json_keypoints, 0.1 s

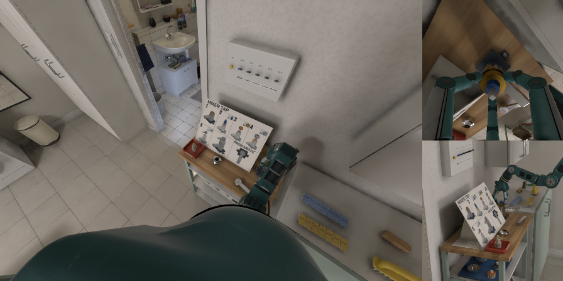R 573 -120 986, 1 0 -100, -100 0 -1, 47, tips 0 -31 152, 27 16 152, -28 16 152. Base. Camera 97 29 1712, 55 23 -80, 39 -92 0
{"arm": {"points": [571.8, -120.0, 1105.9, 606.1, -120.6, 986.2, 539.4, -120.3, 985.6], "thumb": [0.0, -31.3, 151.7], "index": [27.4, 15.8, 152.1], "middle": [-27.7, 16.0, 152.4]}, "base": [0.0, 0.0, 0.000]}

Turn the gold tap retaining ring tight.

{"arm": {"points": [572.5, -120.5, 1104.8, 606.2, -109.8, 984.7, 538.3, -131.5, 984.9], "thumb": [0.0, -33.5, 151.7], "index": [29.9, 17.3, 152.1], "middle": [-29.7, 17.5, 152.4]}, "base": [0.1, 0.0, 0.000]}
